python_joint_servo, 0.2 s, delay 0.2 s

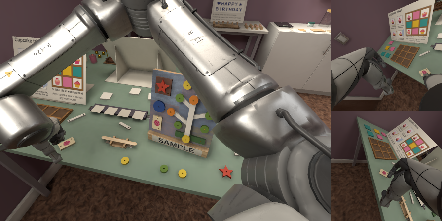R joints 111 30 -97 104 -109 72 -74, 546 55 106, -1 -1 -100, 100 -5 -1, 28, tips 15 20 122, 17 82 123, 7 47 81, -11 43 71. L joints 127 67 -109 128 80 -69 100, 600 163 284, 0 0 -100, -98 -22 0, 24, tips 15 -23 122, 17 -79 123, 6 -47 80, -11 -43 71. Torso joints 614. Base. Head -36 42. Camera 123 -49 520, 60 -44 -67, -59 -81 0
right.servo_j([1.945, 0.529, -1.702, 1.814, -1.896, 1.248, -1.298])
right.gripper.move(0.028)
right.move_thumb(0.015, 0.020, 0.122)
right.move_index(0.017, 0.082, 0.123)
right.move_middle(0.007, 0.047, 0.081)
right.move_ring(-0.011, 0.043, 0.071)
left.servo_j([2.213, 1.163, -1.900, 2.235, 1.390, -1.203, 1.745])
left.gripper.move(0.024)
left.move_thumb(0.015, -0.023, 0.122)
left.move_index(0.017, -0.079, 0.123)
left.move_middle(0.006, -0.047, 0.080)
left.move_ring(-0.011, -0.043, 0.071)
torso.move(0.614)
base.move(0.000, 0.000, 0.000)
head.move(-0.635, 0.726)

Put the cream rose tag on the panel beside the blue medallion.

right.servo_j([1.831, 0.530, -1.751, 1.592, -1.953, 1.085, -1.521])
right.move_middle(0.007, 0.047, 0.080)
left.servo_j([2.144, 1.329, -1.965, 2.269, 1.281, -1.122, 1.609])
head.move(-0.634, 0.726)
